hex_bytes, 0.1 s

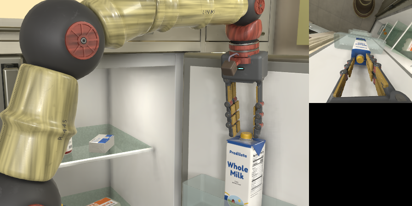R 215 199 775, 11 98 17, -83 0 56, 40. Camera 1817, 0 18 98, 100 0 0

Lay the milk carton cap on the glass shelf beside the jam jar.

7FE80780A8617F098EB24
